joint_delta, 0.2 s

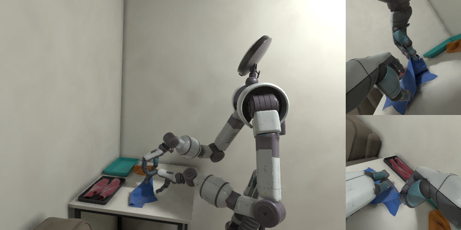R joints 32 19 -40 111 10 -77 29, 620 11 112, 7 2 -100, 95 30 7, 0, tips 20 49 152, 28 65 155, 6 64 154. L joints 1 21 -28 116 -41 -35 56, 570 88 69, 62 -5 -78, -78 7 -63, 63, tips 21 -18 153, 30 -101 155, 6 -101 154. Torso joints 553. Base. Camera 266 1400 704, 16 -98 -14, -98 -17 6

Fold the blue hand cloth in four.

Rt505520492i501484493m500493497 L519554481515579494477494t500497500i500505500m500506500 B500500500
